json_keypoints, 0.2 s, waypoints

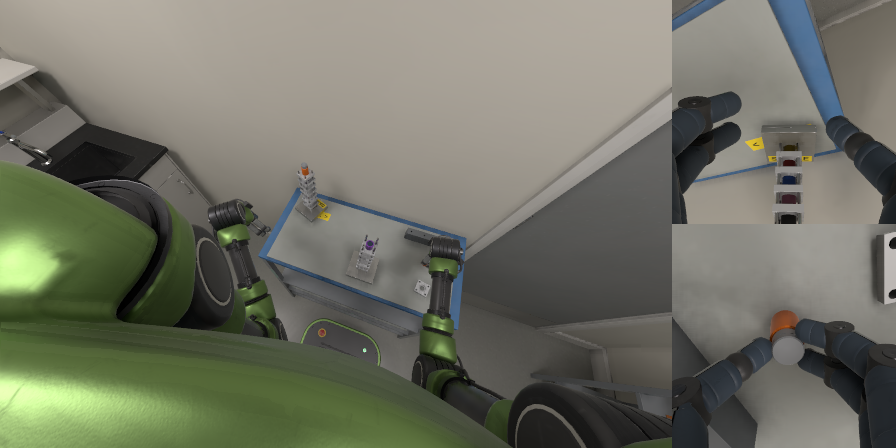R 520 -218 61, 0 0 -100, -94 35 0, 15, tips 0 -16 145, 12 16 146, -12 16 146. L 384 432 183, 26 -16 -95, 50 86 0, 58, tips 0 38 145, 12 -37 146, -12 -37 147. Base. Camera 95 23 910, 46 17 -87, 34 -94 0
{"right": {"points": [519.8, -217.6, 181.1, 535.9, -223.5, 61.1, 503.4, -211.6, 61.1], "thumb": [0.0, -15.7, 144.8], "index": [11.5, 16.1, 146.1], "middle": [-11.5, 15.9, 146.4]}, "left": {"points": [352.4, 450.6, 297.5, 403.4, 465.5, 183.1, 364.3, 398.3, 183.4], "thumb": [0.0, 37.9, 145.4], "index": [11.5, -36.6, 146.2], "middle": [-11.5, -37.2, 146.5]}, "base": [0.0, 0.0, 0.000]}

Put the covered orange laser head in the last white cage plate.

{"right": {"points": [509.2, -217.4, 195.5, 518.5, -220.6, 75.4, 499.4, -214.1, 75.5], "thumb": [0.0, -12.7, 143.8], "index": [11.5, 14.4, 145.9], "middle": [-11.5, 11.9, 145.4]}, "left": {"points": [352.4, 450.6, 297.5, 403.5, 465.6, 183.1, 364.3, 398.1, 183.4], "thumb": [0.0, 38.2, 145.4], "index": [11.5, -36.7, 146.2], "middle": [-11.5, -37.0, 146.2]}}
